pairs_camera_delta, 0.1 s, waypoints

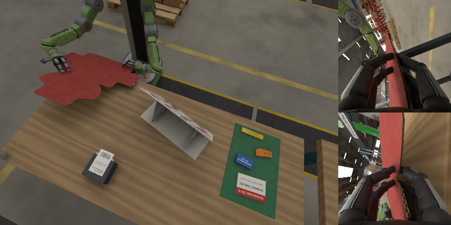R -669 -262 1040, 60 78 -20, -37 49 79, 0, tips 18 -4 145, 18 8 147, -18 10 143, -18 -5 145. L -344 -354 1236, -98 -11 14, 0 76 65, 0, tips 18 5 146, 18 -8 146, -18 -8 146, -18 5 145. Base. Camera 1716, 4 -45 -89

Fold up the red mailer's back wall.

R: position x=-1 y=+2 z=+0 rotation rx=-7.8 ry=-6.9 rz=-1.7 thumb thumb_x=+0 thumb_y=+22 thumb_z=-13 index index_x=+0 index_y=-38 index_z=-26 middle middle_x=+0 middle_y=-24 middle_z=-14 ring ring_x=+0 ring_y=+30 ring_z=-20 | L: position x=+0 y=-8 z=-8 rotation rx=+5.6 ry=+1.4 rz=-1.6 thumb thumb_x=+0 thumb_y=-25 thumb_z=-16 index index_x=+0 index_y=+34 index_z=-22 middle middle_x=+0 middle_y=+34 middle_z=-22 ring ring_x=+0 ring_y=-30 ring_z=-19 | base forward=+0 left=+0 turn_left=+0.0
